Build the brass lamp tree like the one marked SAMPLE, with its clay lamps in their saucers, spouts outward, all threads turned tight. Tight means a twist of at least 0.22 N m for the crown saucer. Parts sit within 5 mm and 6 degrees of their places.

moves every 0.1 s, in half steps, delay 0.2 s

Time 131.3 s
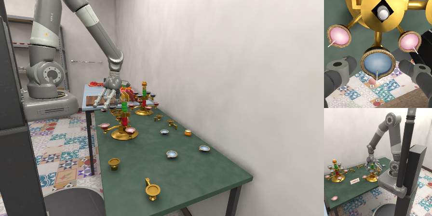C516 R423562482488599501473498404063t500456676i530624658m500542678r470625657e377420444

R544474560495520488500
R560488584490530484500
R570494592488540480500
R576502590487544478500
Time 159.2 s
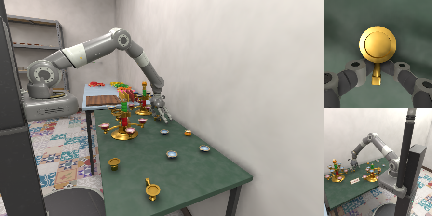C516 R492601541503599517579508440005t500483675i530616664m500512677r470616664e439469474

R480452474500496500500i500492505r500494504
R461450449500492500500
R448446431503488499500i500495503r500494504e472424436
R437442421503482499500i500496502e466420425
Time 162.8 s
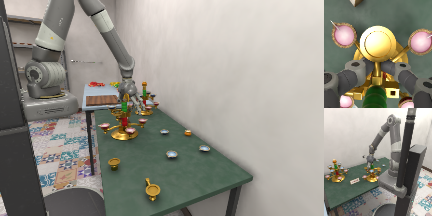C516 R446569488498598520596508473008t500482675i530595676m500514678r470594676e400425433

Rt500491500i500514492m500510500r500514493
Rt500493500i500517491m500509500r500517491
Ri500517490r500517490
Rt500498501i500515489r500516489
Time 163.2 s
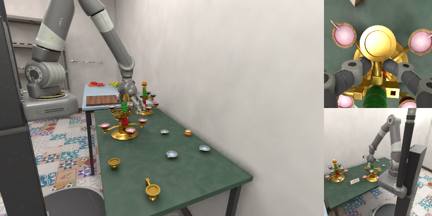C516 R446569488498598521596508473020t500476675i530601673m500520678r470601673e400425433

Ri500508494r500514490
Ri500508494r500511492
Ri500506495r500506495
R500498500i500505496
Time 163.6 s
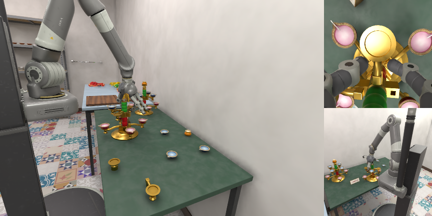C516 R446569488498598521596508473028t500473676i530615665m500525678r470621660e400425433

R500492500i500506495
R500470500r500502498
R504450500500502500500
R530458497498510499500r500503497
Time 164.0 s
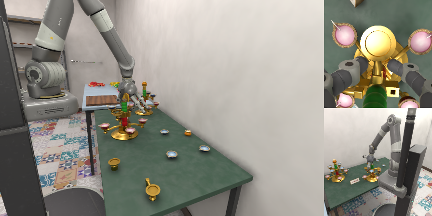C516 R446568488498598521596508473028t500473676i530623659m500525678r470622659e400424433

R559476494496520498500
R578492479494530499500e530510495
R582498458492536498500
R573504436491542495500
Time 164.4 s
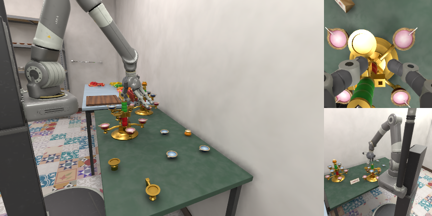C516 R455560487501598519592506462028t500473676i530623658m500525678r470622659e395423433

R558512420490548497500
R547518407490554497500
R538520398487556498500
R529524394487558500500
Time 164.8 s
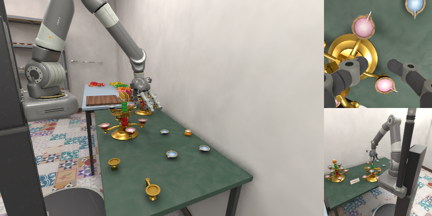C516 R470562472507599511574502433028t500473676i530623658m500525678r470622659e401425433

R524526395486560502500
R522528395485564504500
R524528395487564504500e538518497
R524530395487562507500e547524492
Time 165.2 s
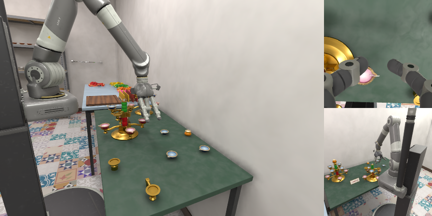C516 R477567449508600498538495407028t500473676i530623658m500525678r470622659e404426433

R525530394487564507500e553530493
R527530397489564508500
R528528395490562511500
R527530393492560512500
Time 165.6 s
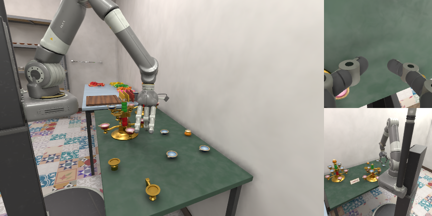C516 R482573425498599487490487401028t500473676i530623658m500525678r470622659e414431431

R527530393492558512500
R526530392495558511500
R525530389497556510500e557562448
R520530385499554511500e554566438
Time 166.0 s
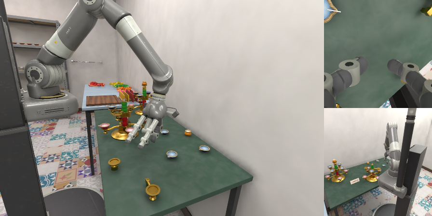C516 R488580402483598486449479417028t500473676i530623658m500525678r470622659e428442427

R517528383499550511500e548570437
R514528393500542509500
R508526405501534507500
R504518426501524503500
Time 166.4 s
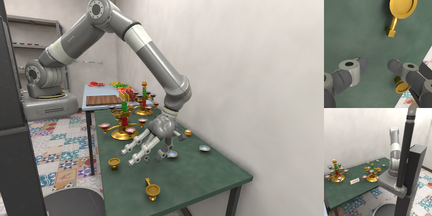C516 R492586377470595495422473444028t500473676i530623658m500525678r470622659e441457414

R503512450500514500500
R500504478500506500500
hold
hold
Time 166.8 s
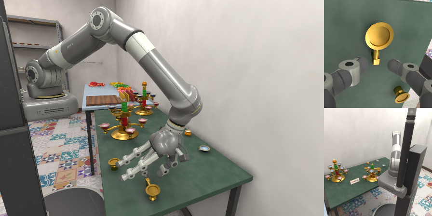C516 R493590363467594501415471457028t500473676i530623658m500525678r470622659e445468404

R502500501
hold
R497512501
R490534502
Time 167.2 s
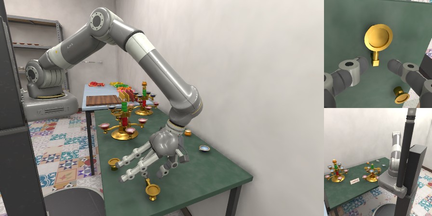C516 R493590363467594501415471457028t500473676i530623658m500525678r470622659e445469404

R486548502
R488544501
R493530501
R496518500
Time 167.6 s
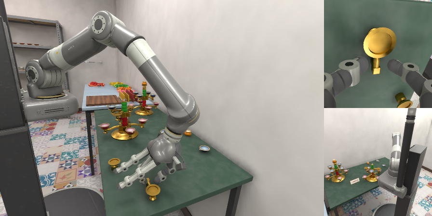C516 R491597363467594501415471457028t500473676i530623658m500525678r470622659e447471403

R496510500
hold
R500500500
R500500500
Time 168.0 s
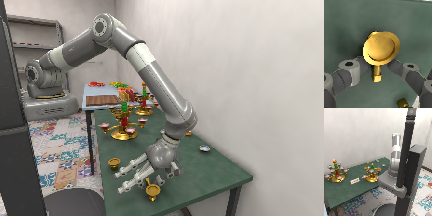C516 R490601363467594501415471457028t500473676i530623658m500525678r470622659e448473403

hold
Rt500506500m500496501r500503498
hold
hold
Rt500506500m500494500
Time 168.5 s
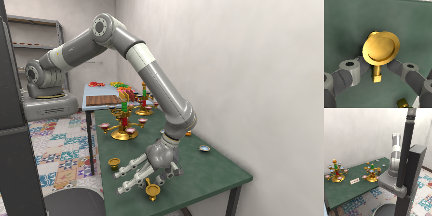C516 R490601363467595501415471457025t500475676i530623658m500523678r470623658e448473403

Rt500506500m500494500
Rt500506500m500494500
Rt500506500m500494500
Rt500503500m500494500
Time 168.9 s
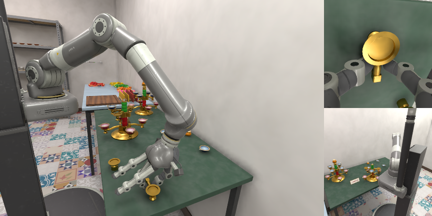C516 R490601363467595501415471457012t500481676i530623658m500517679r470625657e448473403

Rt500505498i500501499m500491497r500499501
Rt500514493i500498502m500477489r500494505
Rt500523488i500494505m500466480r500493506
Rt500525487i500491507m500463478r500492506
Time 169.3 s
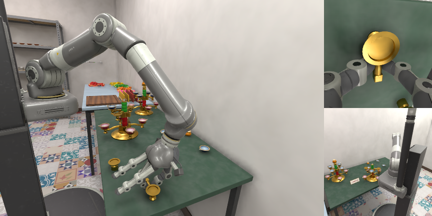C516 R490601363467595501415471457007t500484677i530623659m500514679r470624657e448473403

R500488500t500525487i500491507m500462478r500492506
R500470500i500493505r500492506e489480499
R495458520500498500500i500497502r500492505e484464510
R483458552500492500500r500492505e479448532
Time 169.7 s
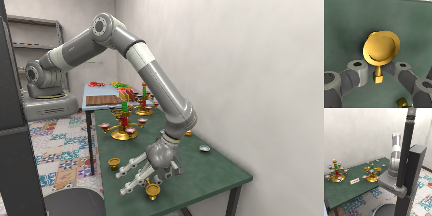C516 R490600363467594501415471457004t500485675i530611669m500513678r470615665e447473403

R474462583498484499500i500501499r500492505e476436553
R466460602498480499500r500492505e468430562
R464458612499476502500r500492505e464430567
R463460613499474502500r500491504e459436567
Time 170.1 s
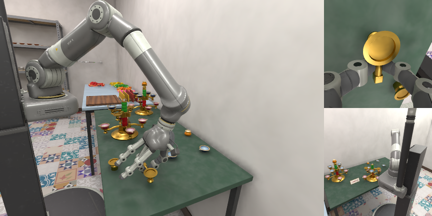C516 R486591376468595498418472450004t500485675i530605672m500513678r470605671e443462409

R465460614500472500500e456442565
R465460614500470500500e453446562
R465460614499470502500e451452556
R465462614499470502500e451458553
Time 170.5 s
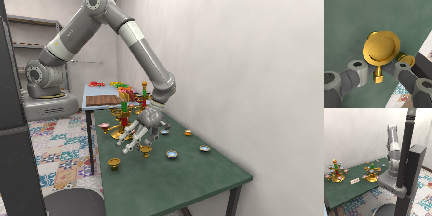C516 R477582401470595491430472435004t500485675i530603673m500513678r470596675e433447424

R466464613500468500500e450462551
R466464615500468500500e452466545
R465468614500470500500e454472542
R465470617500472500500e458478539
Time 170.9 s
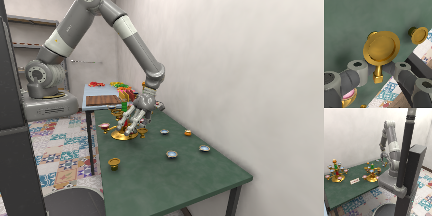C516 R470574425474595483448471420004t500485675i530603673m500513678r470595676e422437436

R465470617500472500500e461482537
R465472617500474500500e465486534
R466474611500476500500e471490530
R467476600500480500500
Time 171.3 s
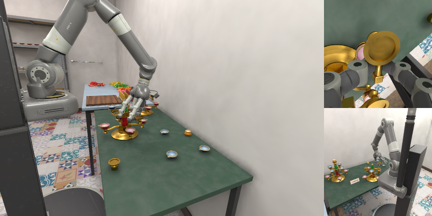C516 R462567451479595477466471410004t500485675i530603673m500513678r470595676e412431445

R475480581500486500500
R484486559500492500500
R491492536
R495496513
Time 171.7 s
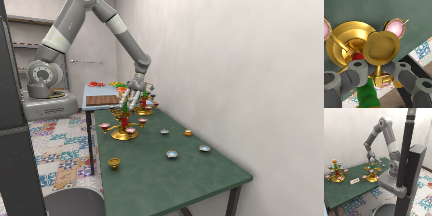C516 R456563471483595474479470407004t500485675i530603673m500513678r470595676e406430451

R499498502502500501500
hold
R501500498
hold
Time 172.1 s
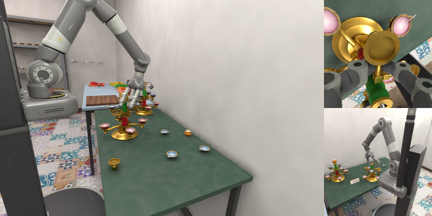C516 R455562474482595474479471407004t500485675i530603673m500513678r470595676e406430452

hold
R501500498
hold
hold
hold
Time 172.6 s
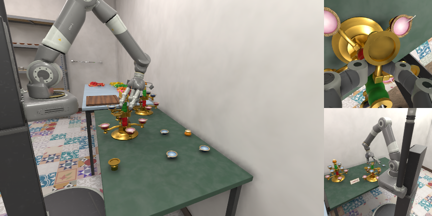C516 R455562474482595474479471407004t500485675i530603673m500513678r470595676e406430452

R502504501497502501500
R502508501494504499500
R501512503
R499512502
R500516500
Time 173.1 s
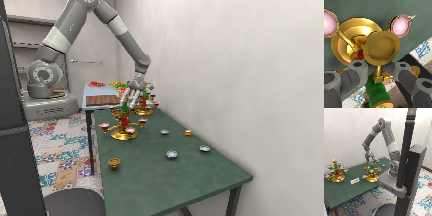C516 R455563474482594472478469408004t500485675i530603673m500513678r470595676e407431454

R500522500
R500520500
R500512500
R500506500
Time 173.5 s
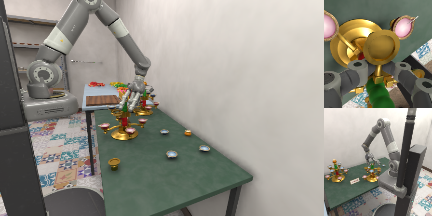C516 R455567474482594472478468408004t500486675i530603673m500513678r470595676e409432455

R500504500
hold
hold
hold
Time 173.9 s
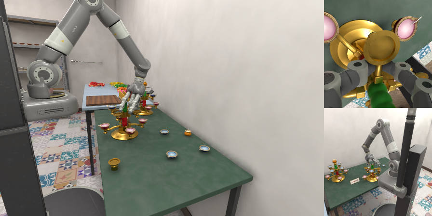C516 R455569474482594472478468408004t500486675i530603673m500513678r470595676e410433456

R500500500t500512495i500502499m500479491
Rt500501500i500501500m500499500
Rt500498500m500501500
Rt500497500m500502500
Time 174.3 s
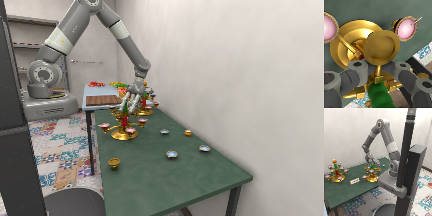C516 R455569474482594472478468408005t500485675i530603673m500514678r470595676e410433456

Rt500496499i500499501m500503499
Rt500492500i500506496m500507499r500508496
Rt500483500i500513491m500516499r500516492
Rt500477501i500511492m500522500r500522487
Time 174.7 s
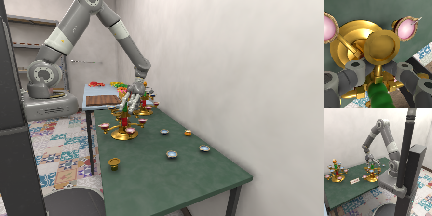C516 R455569474482594472478468408012t500482675i530603673m500517678r470595675e410433456

Rt500480500i500511492m500519500r500519488
Ri500510491m500512500r500514490
Ri500509492r500508493
Rt500497500i500505495r500504496
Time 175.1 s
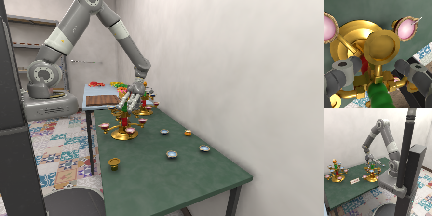C516 R455569474482594472478468408054t500461676i530617664m500538678r470618662e410433456

Ri500503497r500502498
Ri500503497r500503497
Ri500503497r500503497
Ri500503497r500505496
Rr500503497
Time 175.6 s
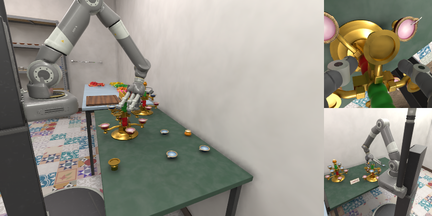C516 R455569474482594472478468408061t500457676i530617663m500541678r470620661e410433456

R500498500i500505496
R500482500r500505496
R500458500r500505496
R504446488504490497500i500505496
R512450468510470494500i500505496r500503497
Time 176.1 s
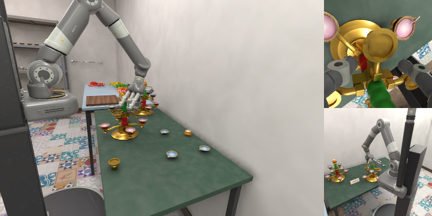C516 R455567474482594472478468408061t500457676i530619662m500541678r470620661e409432455

R518460446517452493500
R518468433521438495500
R516478429520432497500
R512490432517434497500
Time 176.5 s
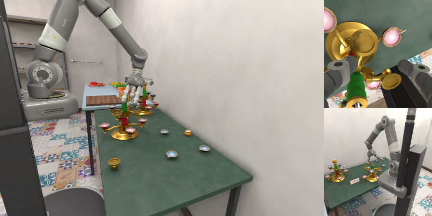C516 R458557466493597478503478402061t500457676i530624658m500541678r470624657e399426447

R509498437513436500500
R506504440511434501500
R502510443508434502500
R498516441505430503500
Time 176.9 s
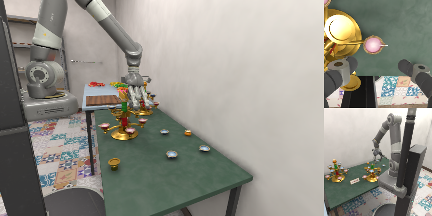C516 R461555452502599490550490414061t500457676i530625657m500541678r470624657e389421437

R498520443503426504500
R495524444502426501500
R491526446502426501500
R490526448499426502500
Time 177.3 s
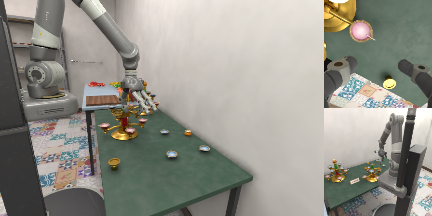C516 R461559439504600496588494453061t500457676i530625657m500541678r470624657e387421433

R489528450499426502500
R489528450500426500500
R488528449500424500500e517508471
R486532448499422502500e521508463
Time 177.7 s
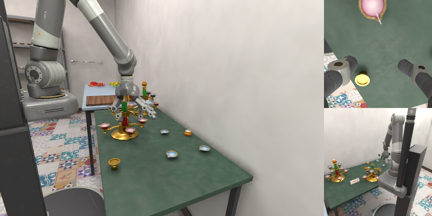C516 R458565428505600499600495507061t500457676i530625657m500541678r470624657e390421429

R485534445499420502500
R486532444499420502500
R484534443500420500500
R483538440501420498500
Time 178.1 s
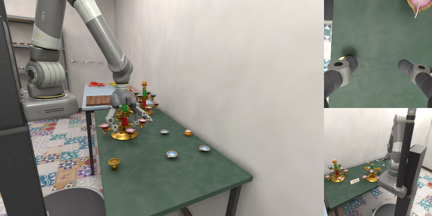C516 R455572416504600502578496562061t500457676i530625657m500541678r470624657e394423422

R482542437501420498500
R484542438500424500500
R487544442500430500500
R488542449499442502500
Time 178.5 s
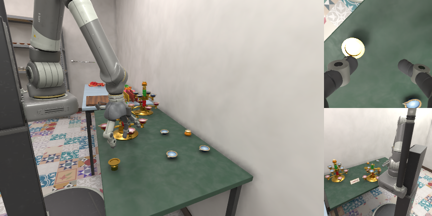C516 R452581403502600505528495596061t500457676i530625657m500541678r470624657e399426410

R489534461499458502500
R494524472498474499500
R497512487498488499500
hold
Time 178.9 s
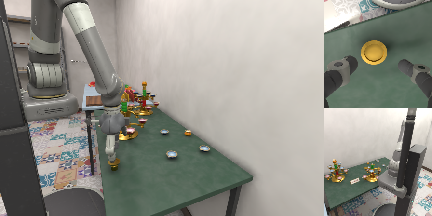C516 R449589393499600505489494599061t500457676i530625657m500541678r470624657e404432398

hold
hold
hold
hold
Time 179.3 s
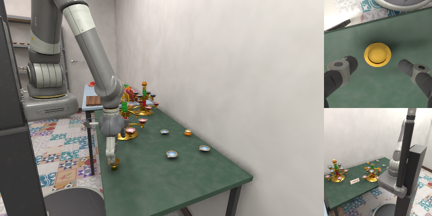C516 R449590392500600505486495599061t500457676i530625657m500541678r470624657e404433397

hold
R500498500
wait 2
R499514502500510500500
R499530502500520500500
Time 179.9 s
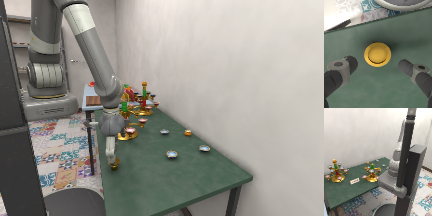C516 R449590392500600505486495599061t500457676i530625657m500541678r470624657e404433397

R501536503500522500500
R502534501500522500500
R499536502500514500500
R499538502
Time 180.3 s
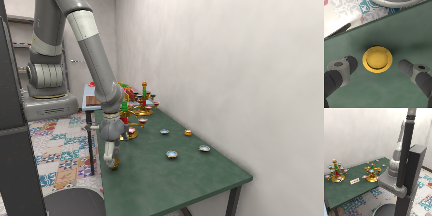C516 R449596392500600505500495600061t500457676i530625657m500541678r470624657e409436396

R500530500
R500518500
R500508500
hold
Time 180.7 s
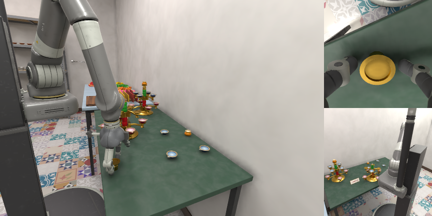C516 R449603393500600505504495600061t500457676i530625657m500541678r470624657e415441394

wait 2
Rt500508500m500492500
Rt500512500m500488500
Rt500512500m500488500
Rt500512500m500488500
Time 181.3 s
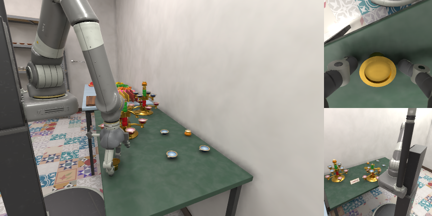C516 R449604393500600505504495600059t500458676i530625657m500540678r470624657e416441394

Rt500512500m500488500
Rt500503499i500499501m500496499r500499501
Rt500504498i500496504m500493497r500495504
Rt500506497i500493506m500489495r500493506
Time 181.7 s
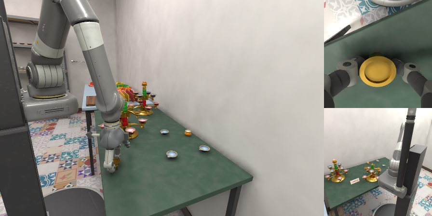C516 R449604393500600505504495600031t500471676i530625657m500525678r470624657e416441394

R500490500t500508497i500492506m500487495r500492506
R500470500t500509498i500490508m500487496r500492506
R501446512500494500500t500507498i500493505m500490497r500492506
R506426532500484500500t500504500i500496503m500495499r500492505
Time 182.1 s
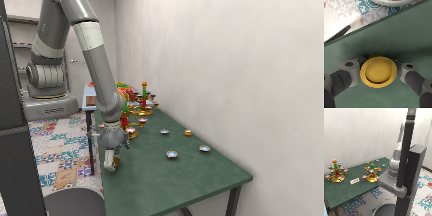C516 R449603393500600505504495600025t500474675i530617664m500522677r470618662e416441394

R509412554500472500500t500504499m500493498r500492505
R510404565500464500500t500505499m500491498r500492505
R506402572499456502500t500507498i500500499m500489496r500492505
R503404578501452503500t500508498i500499500m500487496r500492505
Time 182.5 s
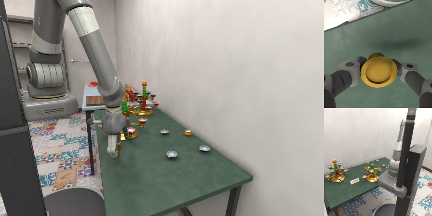C516 R451588399500600505492495600025t500474675i530608670m500523677r470609669e404431401

R501410583502450501500m500487495r500492504
R494416587502448501500t500509497i500494503m500485495r500494503
R489426593502448501500i500493504r500496502
R483434599502448501500i500493504r500497501
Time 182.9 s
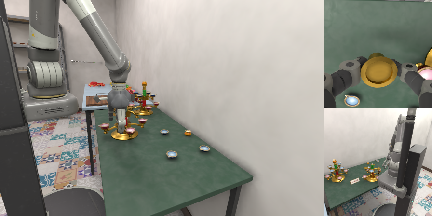C516 R451567416498600504458496591024t500475675i530607670m500522677r470600674e389422416

R481444605502448501500i500494503
R483450610502448501500
R487458614504450502500
R487464619503452504500i500497501
